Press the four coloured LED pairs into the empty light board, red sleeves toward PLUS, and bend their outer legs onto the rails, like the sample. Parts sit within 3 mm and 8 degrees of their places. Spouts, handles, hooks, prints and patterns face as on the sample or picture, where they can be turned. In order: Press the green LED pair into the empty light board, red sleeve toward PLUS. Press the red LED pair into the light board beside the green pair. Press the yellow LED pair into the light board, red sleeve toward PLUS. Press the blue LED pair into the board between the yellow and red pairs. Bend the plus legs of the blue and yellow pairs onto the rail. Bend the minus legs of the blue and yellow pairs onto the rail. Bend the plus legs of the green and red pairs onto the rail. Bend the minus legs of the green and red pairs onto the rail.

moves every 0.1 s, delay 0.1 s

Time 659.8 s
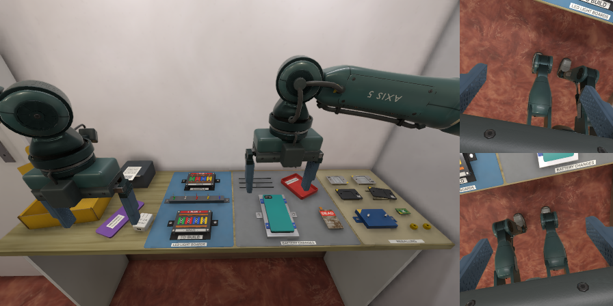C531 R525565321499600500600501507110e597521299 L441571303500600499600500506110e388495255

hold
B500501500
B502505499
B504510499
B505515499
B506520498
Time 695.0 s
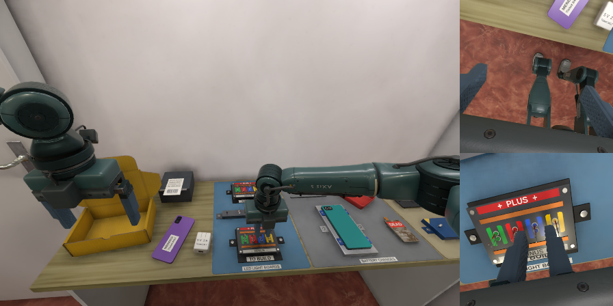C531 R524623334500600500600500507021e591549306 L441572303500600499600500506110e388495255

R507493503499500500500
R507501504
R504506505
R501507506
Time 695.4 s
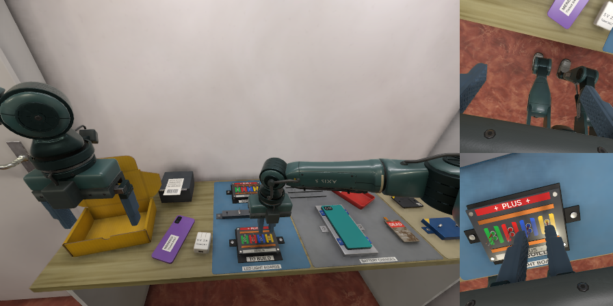C531 R527621335500600500600500507021e593547305 L441572303500600499600500506110e388495255

R500506508
R500505510
R500507511
R500510511
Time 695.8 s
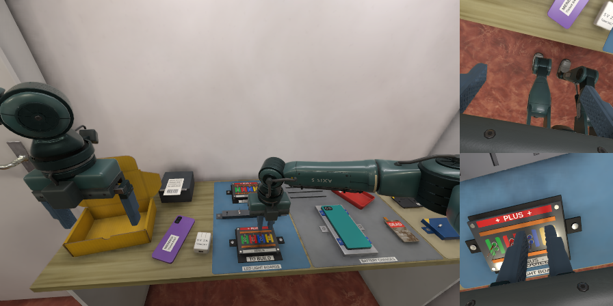C531 R527622339500600500600500507021e592548306 L441572303500600499600500506110e388495255

R500512508
R500512504
R500511501
R500510499
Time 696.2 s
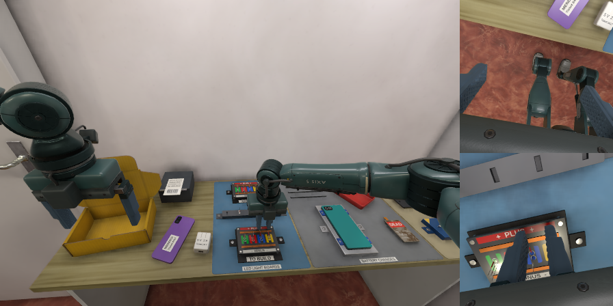C531 R526627343500600500600500507021e589550306 L441572303500600499600500506110e388495255

R500506499
R500501499
R500492499
R500483497
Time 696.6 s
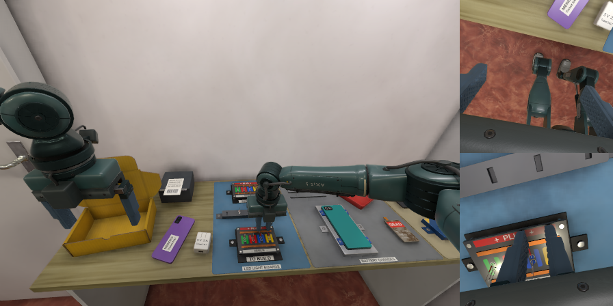C531 R526628342500600500600500507021e589551306 L441572303500600499600500506110e388495255

R500479493
R501484487
R501492480
R501500475
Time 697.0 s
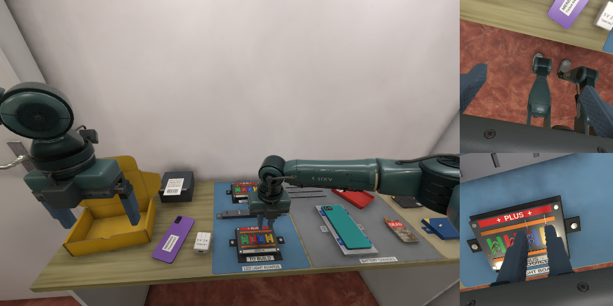C531 R527621338500600500600500507021e592548306 L441572303500600499600500506110e388495255

R501505481
R501507489
R501506492
R501505491
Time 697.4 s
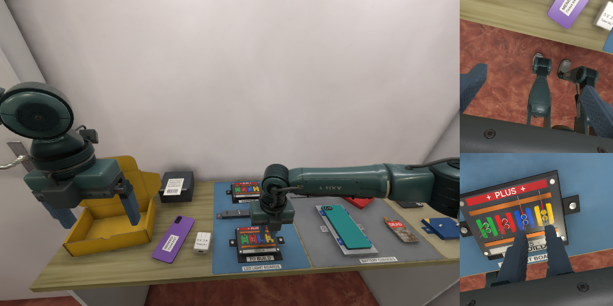C531 R527622331500600500600500507021e595548304 L441572303500600499600500506110e388495255

R501507489
R501509490
R500511493
R500512497e500502500
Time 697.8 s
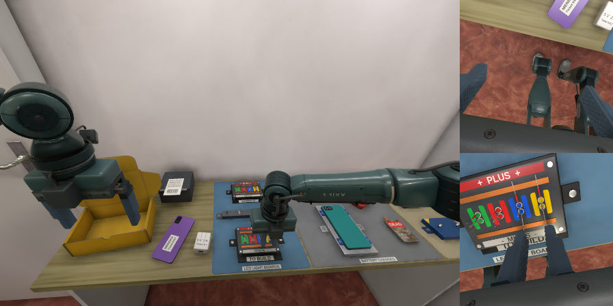C531 R527625326500600500600500507021e596549303 L441572303500600499600500506110e388495255

R500511499
R500508501
R500505501
R500501501
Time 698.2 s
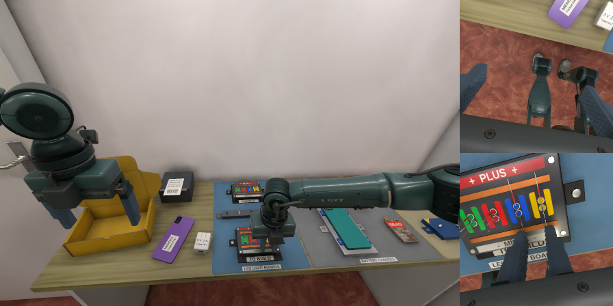C531 R527628326500600500600500507021e596551303 L441572303500600499600500506110e388495255

R500492501
R499483503
R495479505
R488482509
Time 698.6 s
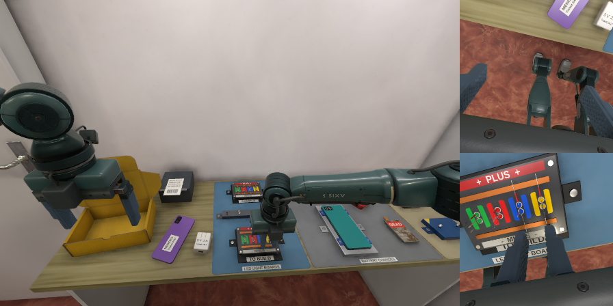C531 R527624327500600500600500507021e596549303 L441572303500600499600500506110e388495255

R477489514
R470496517
R475501514
R484503511
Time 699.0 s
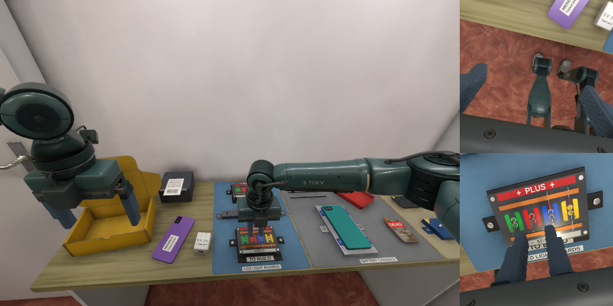C531 R517620332500600499600500507021e588547307 L441572303500600499600500506110e388495255

R493503506
hold
R500500500
hold
R500501501
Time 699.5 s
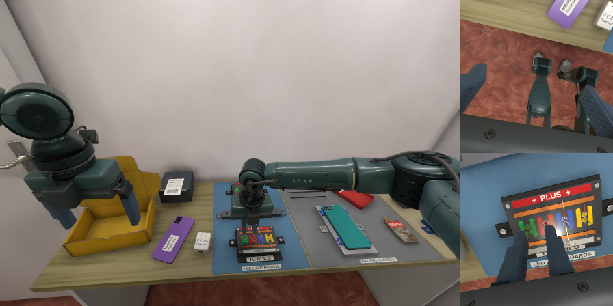C531 R514621334500600499600500507021e583548309 L441572303500600499600500506110e388495255

R500504503
R500506504501500500500
R500506507
R500506510
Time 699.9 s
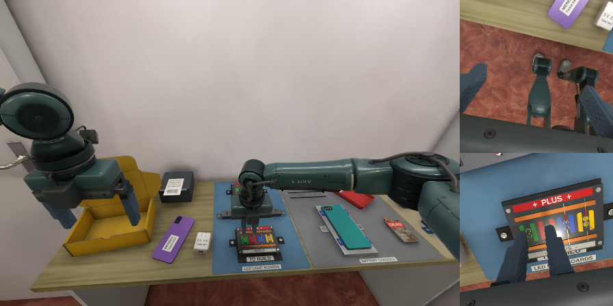C531 R514622336500600500600500507021e582549309 L441572303500600499600500506110e388495255

R499508511
R499510510
R500512507
R500513504
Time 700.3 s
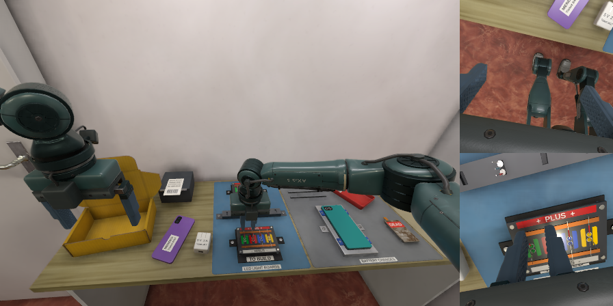C531 R513625341500600501600500507021e580550310 L441572303500600499600500506110e388495255

R500512501
R500510499
hold
R500501499
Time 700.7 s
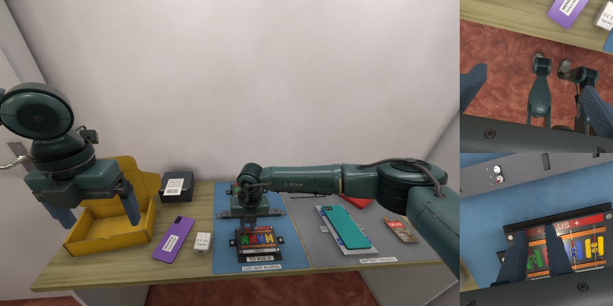C531 R513628342500600501600500507021e579553310 L441572303500600499600500506110e388495255

R500493499
R500483497
R500480493
R501484487
